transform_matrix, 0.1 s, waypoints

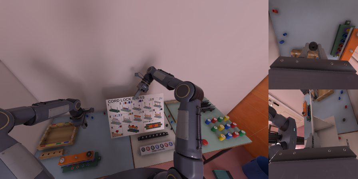R 543 -105 321, -37 66 -65, 87 1 -49, 3. L 490 271 163, 1 0 -100, -100 -1 -1, 28. Base. Camera 58 -15 812, 76 -14 -64, -18 -98 0
right matrix: 0.321 0.871 -0.373 0.543 0.751 0.006 0.661 -0.105 0.577 -0.492 -0.652 0.321; gripper: 0.003
left matrix: 0.006 -1.000 0.006 0.490 -1.000 -0.006 0.001 0.271 0.000 -0.006 -1.000 0.163; gripper: 0.028
base: 0.000 0.000 0.000

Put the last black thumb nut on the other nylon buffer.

right matrix: 0.330 0.868 -0.370 0.543 0.753 -0.005 0.659 -0.105 0.570 -0.496 -0.655 0.321; gripper: 0.000
left matrix: 0.005 -1.000 -0.002 0.438 -1.000 -0.005 0.000 0.321 0.000 0.002 -1.000 0.203; gripper: 0.000
